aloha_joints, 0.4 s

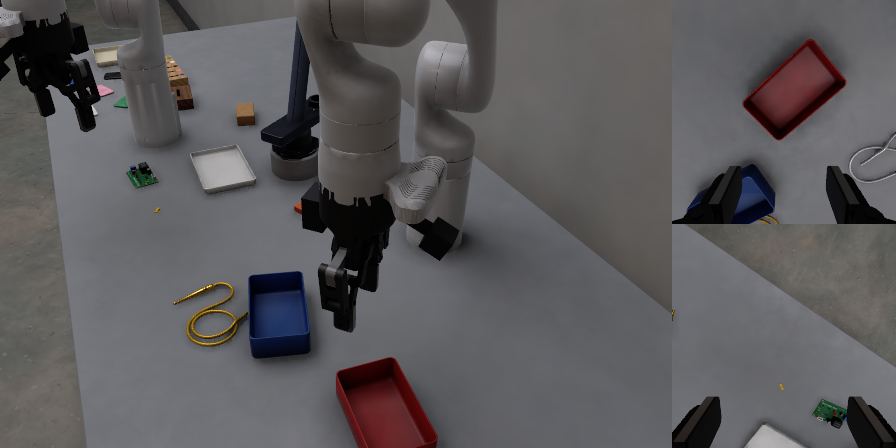R joints 31 13 -2 105 0 61 148, 374 -129 1036, 0 0 -100, 0 -100 0, 85. L joints -9 17 2 111 -1 52 -88, 426 399 985, 0 0 -100, 99 17 0, 61. Camera 845 650 1430, -68 -45 -59, -55 84 -1
[-0.165, 0.300, 0.032, 1.935, -0.010, 0.907, -1.535, 0.71, 0.539, 0.231, -0.029, 1.841, 0.003, 1.067, 2.575, 1.00]

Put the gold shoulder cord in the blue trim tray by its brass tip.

[-0.064, 0.309, -0.122, 2.030, 0.056, 0.806, -1.253, 0.63, 0.543, 0.235, -0.028, 1.835, 0.008, 1.071, 2.568, 1.00]
